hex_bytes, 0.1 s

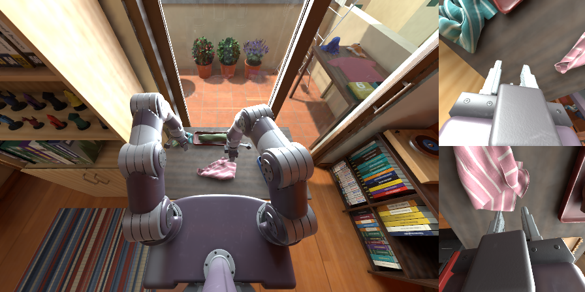R 74 800 428, 0 100 -1, -11 1 99, 36. L -223 773 489, 0 100 6, 67 5 -74, 40. Base. Head 0 57. Camera 894, 0 84 54, 100 0 0

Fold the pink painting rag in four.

81780C8177F77FE7A09DC81F8B082A7ED7F4851935800800800800800
